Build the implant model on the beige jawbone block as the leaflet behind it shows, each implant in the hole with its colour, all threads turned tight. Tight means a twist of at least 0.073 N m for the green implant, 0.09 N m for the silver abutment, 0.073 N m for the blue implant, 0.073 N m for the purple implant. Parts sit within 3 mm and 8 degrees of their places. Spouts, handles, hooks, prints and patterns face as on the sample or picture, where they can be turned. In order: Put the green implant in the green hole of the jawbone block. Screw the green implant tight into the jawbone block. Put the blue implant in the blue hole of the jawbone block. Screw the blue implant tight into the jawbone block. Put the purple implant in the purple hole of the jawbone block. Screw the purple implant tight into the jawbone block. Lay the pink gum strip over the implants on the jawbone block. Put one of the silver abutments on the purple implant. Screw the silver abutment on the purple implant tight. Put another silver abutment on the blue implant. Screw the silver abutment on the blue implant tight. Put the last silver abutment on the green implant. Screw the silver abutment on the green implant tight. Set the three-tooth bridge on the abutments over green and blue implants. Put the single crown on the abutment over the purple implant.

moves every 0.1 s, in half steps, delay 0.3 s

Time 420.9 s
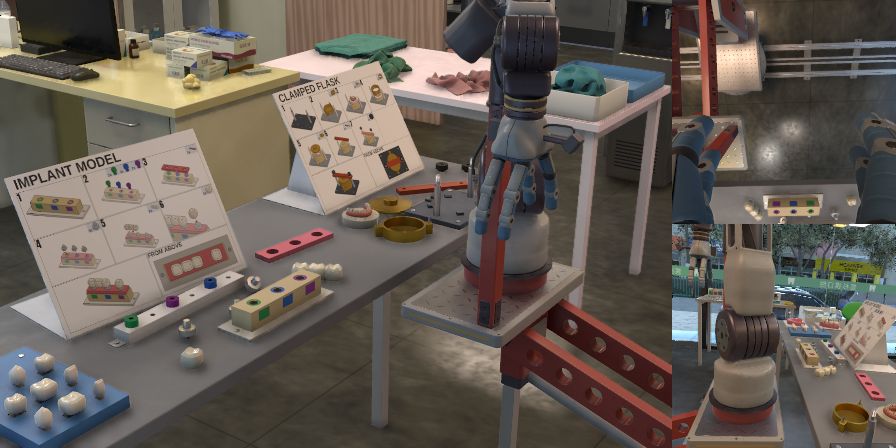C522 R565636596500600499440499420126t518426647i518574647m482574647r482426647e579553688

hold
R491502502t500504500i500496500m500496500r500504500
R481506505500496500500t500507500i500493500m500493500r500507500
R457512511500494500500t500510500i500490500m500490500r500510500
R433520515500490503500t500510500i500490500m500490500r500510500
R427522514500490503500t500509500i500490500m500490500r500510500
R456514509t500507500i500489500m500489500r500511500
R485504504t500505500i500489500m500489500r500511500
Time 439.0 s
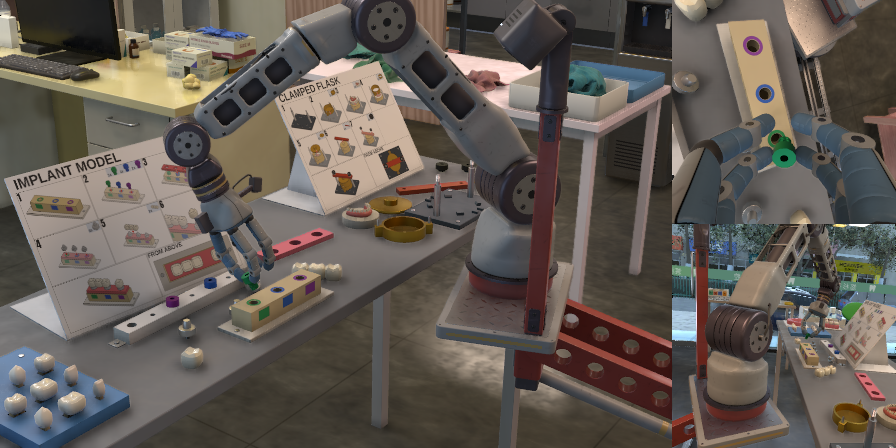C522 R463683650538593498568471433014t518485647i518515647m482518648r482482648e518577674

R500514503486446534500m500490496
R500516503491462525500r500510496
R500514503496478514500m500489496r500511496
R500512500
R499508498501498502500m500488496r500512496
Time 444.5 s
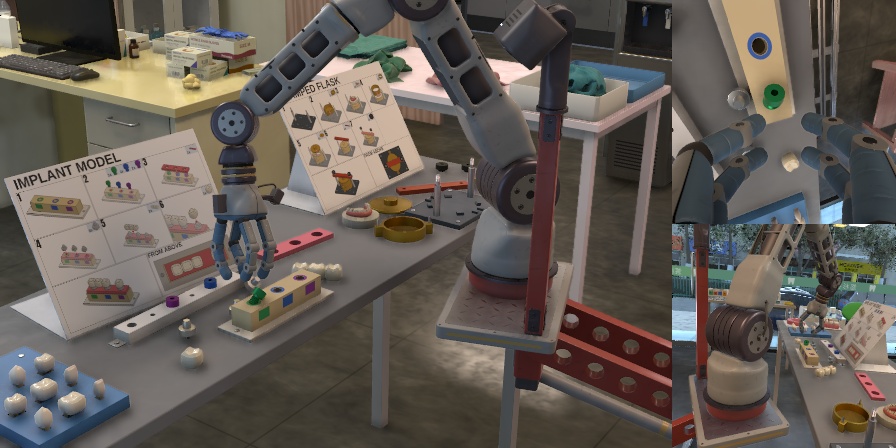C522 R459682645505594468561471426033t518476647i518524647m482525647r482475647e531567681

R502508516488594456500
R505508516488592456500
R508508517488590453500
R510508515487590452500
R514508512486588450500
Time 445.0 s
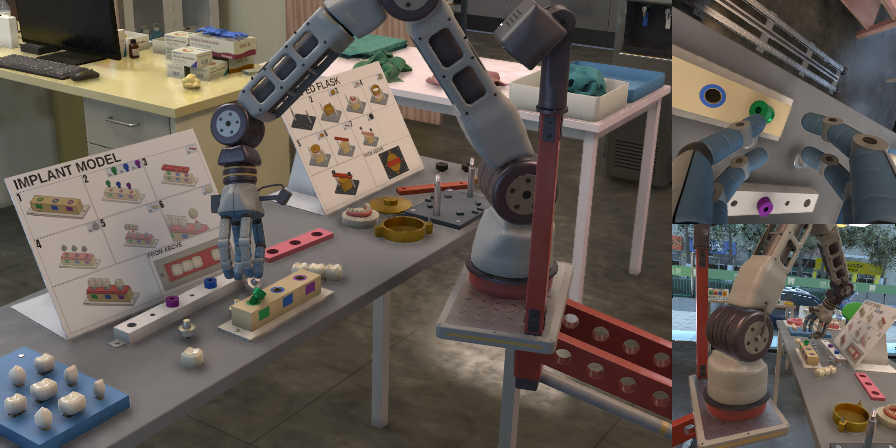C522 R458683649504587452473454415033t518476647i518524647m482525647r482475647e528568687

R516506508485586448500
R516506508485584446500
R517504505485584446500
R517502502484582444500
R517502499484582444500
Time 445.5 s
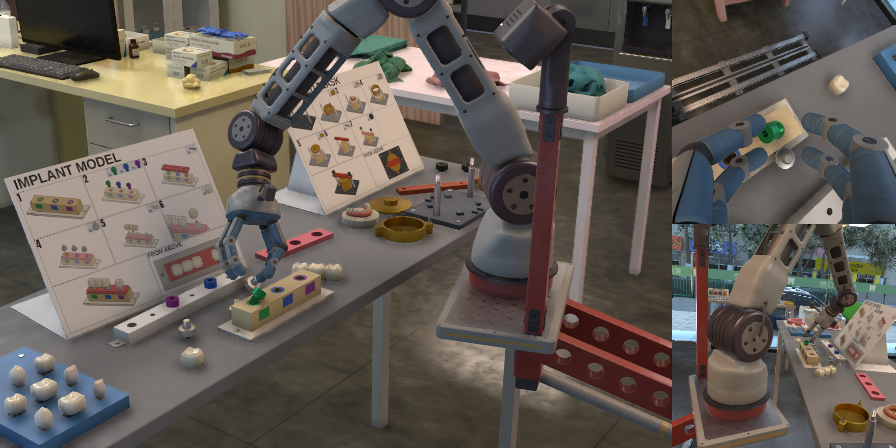C522 R461685652498579439407476472033t518476647i518524647m482525647r482475647e529567691

R518502496482580442500
R518498493481580444500
R515498493478578443500
R514496492477576442500
R508496491476576440500
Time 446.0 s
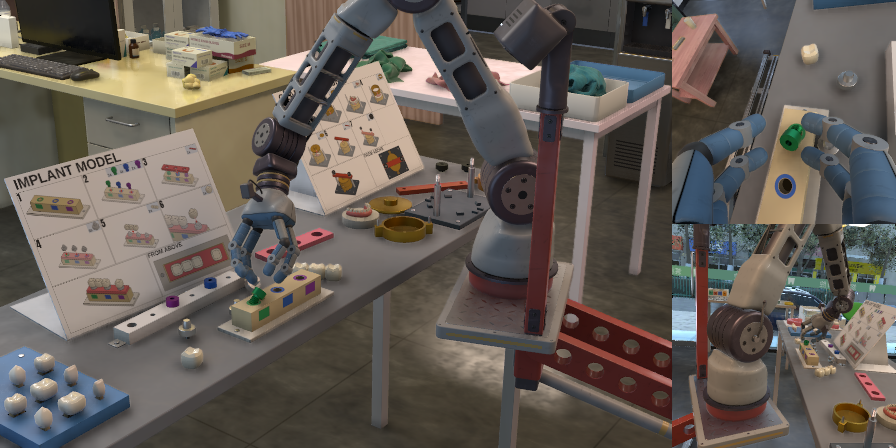C522 R466685651488572432414526543033t518476647i518524647m482525647r482475647e531566693

R507492489476576440500
R506492488474574442500
R504490489471572441500
R503492490470572442500
R500490490470572442500
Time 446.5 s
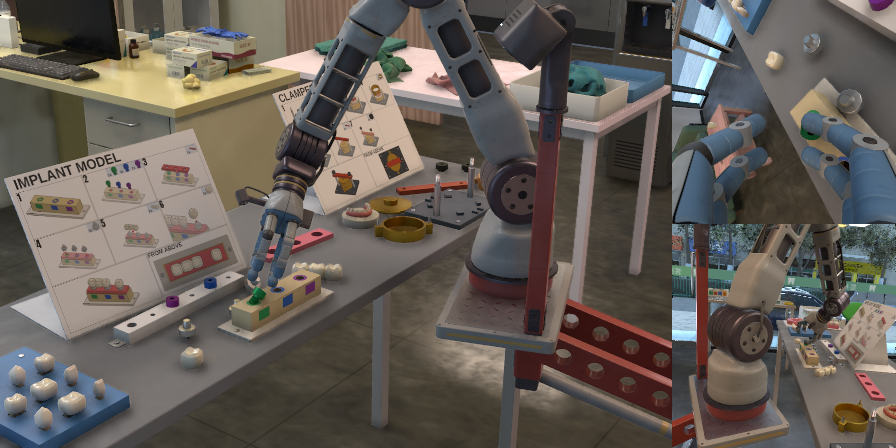C522 R468684649475566429483569570033t518476647i518524647m482525647r482475647e535564693

R495490491467572442500
R493490495465570443500
R492492496464570445500
R492492496464570445500
R492492499461570444500
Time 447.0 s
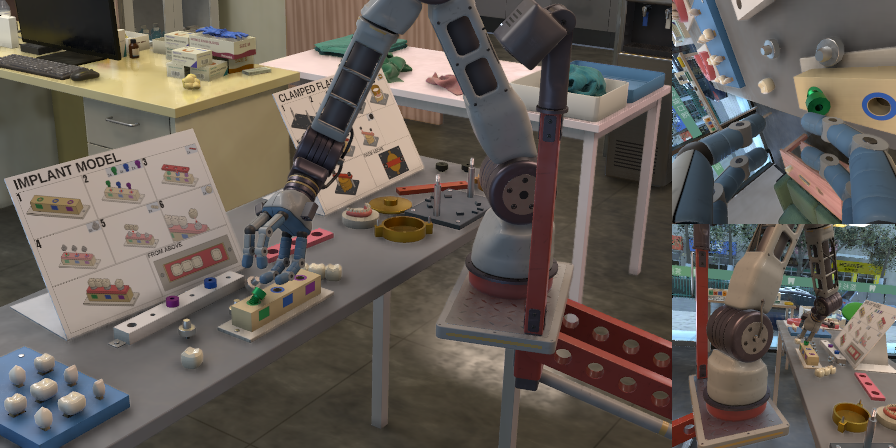C522 R467681646462561431559573533033t518476647i518524647m482525647r482475647e540562692

R491494502459568446500
R490496503459566448500
R489500506460564453500
R492506506466554463500
R495514504473540473500
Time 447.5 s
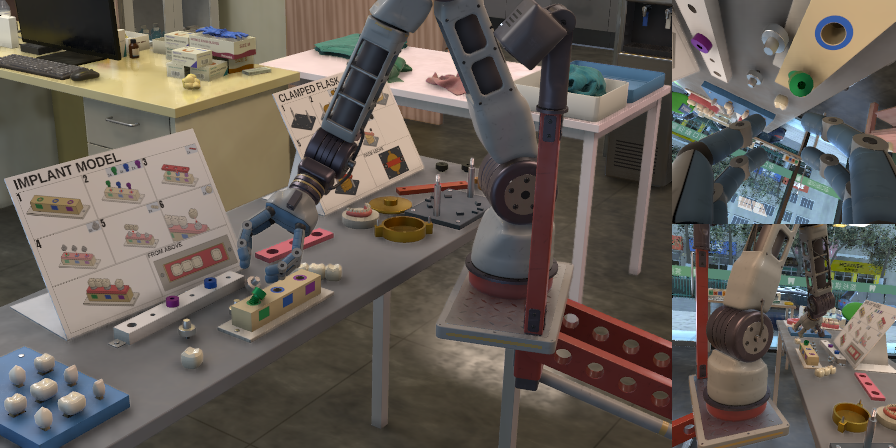C522 R465679646450559437587534464033t518476647i518524647m482525647r482475647e543560690

R498516501485522484500
R498514501
R498508501499502498500
hold
hold
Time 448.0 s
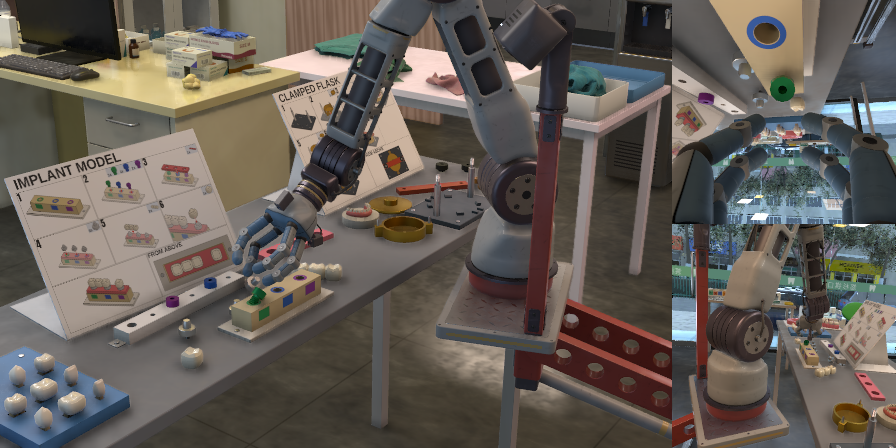C522 R463682648443558442571500430033t518476647i518524647m482525647r482475647e542561689

R501504502
R502508503
R502516503
R502522503
R501528502
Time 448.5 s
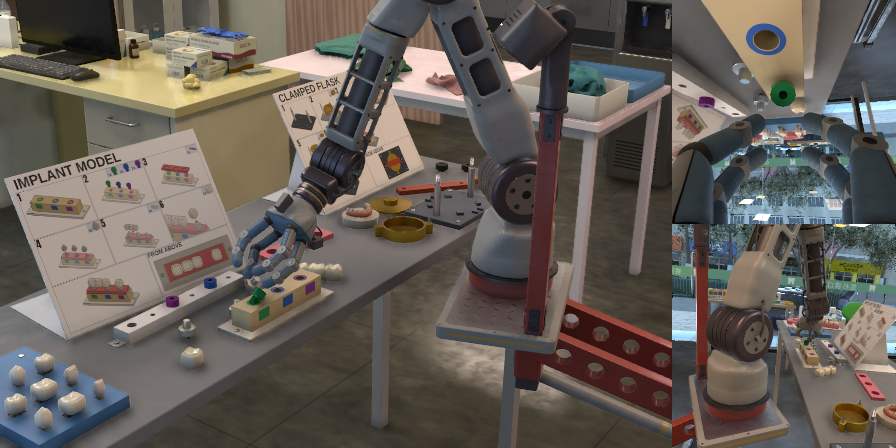C522 R463683648443558442571500430033t518476647i518524647m482525647r482475647e541561689

R503528500t500502500i500498500m500498500r500502500
R502522499t500505500i500494500m500495500r500505500
R500512500t500509500i500491500m500491500r500509500
R500506500t500505500i500494500m500493500r500507500
R500502500t500505500i500494500m500495500r500505500
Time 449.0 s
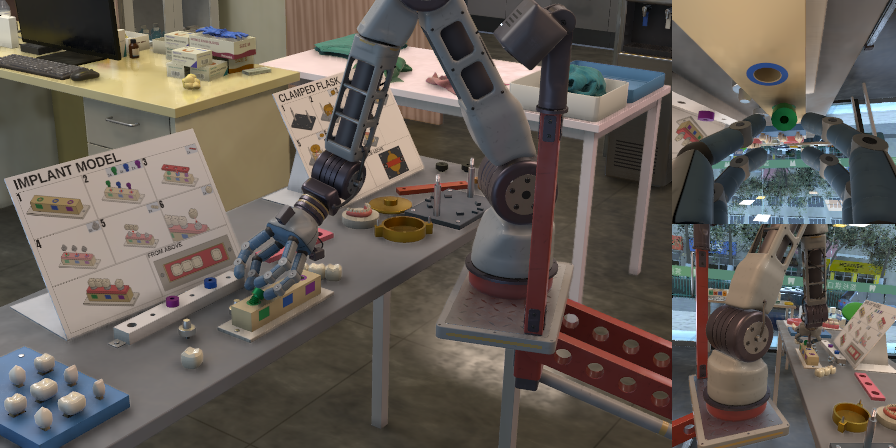C522 R464689648443559442571500430031t518477647i518524647m482524647r482476647e535564688

Rt500502500i500497499m500499500r500501500
Rt500509497i500487495m500489496r500511496
Rt500517492i500476489m500479490r500521490
Rt500522489i500470485m500473486r500527486
R500494500m500481490r500519490
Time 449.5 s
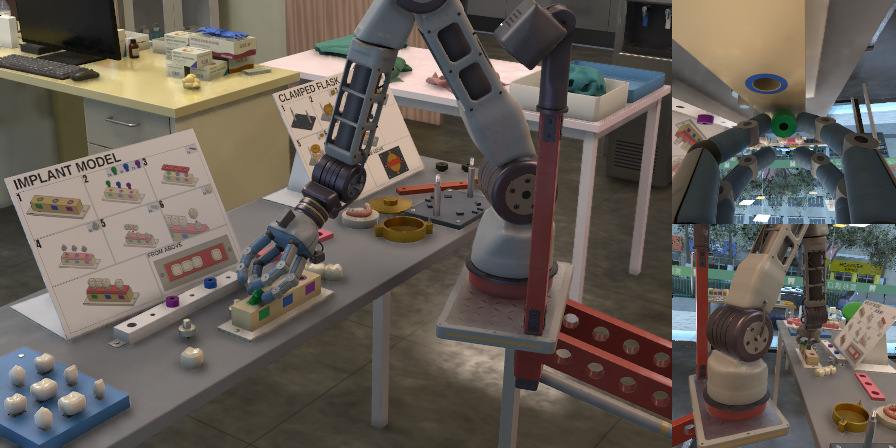C522 R464690648443558442571500430021t518482647i518518647m482516647r482484647e533565688

R500488500t500521490i500469484
R500476500t500521491i500469485
R500466500501498502500t500515494i500476490m500491496r500509496
R500460500505494503500t500510497i500484495m500498500r500502500
R500462500508490507500
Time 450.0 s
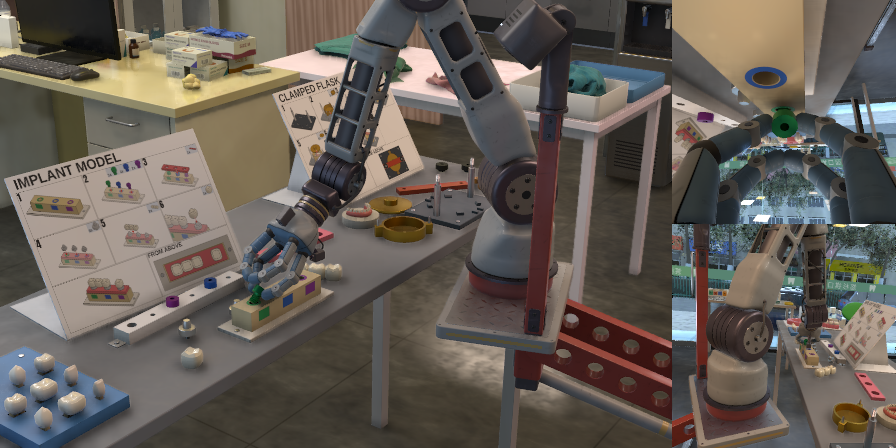C522 R464689648443559442571500430017t518484646i518517647m482505642r482495642e534564688

R502472496516474518500i500484494
R505482493528458529500
R508494494535444541500
R511500494540436547500t500512496i500483494m500495498r500505498
R509508498540430550500t500514495i500480492m500493497r500507497
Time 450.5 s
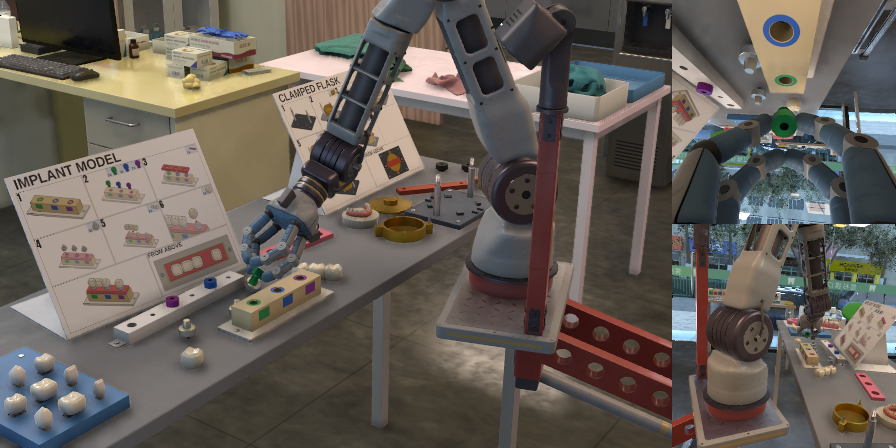C522 R464680648446559440579513441019t518483647i518518647m482506643r482493643e544560689

R510506500539430553500t500516493i500477490m500490495r500510495
R508510501538430554500t500517493i500475489m500489494r500512494
R510510503536428555500t500518492i500474488m500487493r500513493
R505512506534428555500t500519491i500472486m500486492r500514492
R505510506532428556500i500472487m500486493r500514493
